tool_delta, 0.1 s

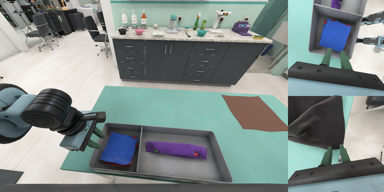R 710 495 8, 1 100 1, 30 1 -95, 25. L -167 393 147, 25 97 0, -11 3 -99, 28. Base. Head 0 46. Camera 1346, 0 72 70, 100 0 0

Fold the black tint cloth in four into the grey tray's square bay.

R500499501500500510500 L500500500500500500500
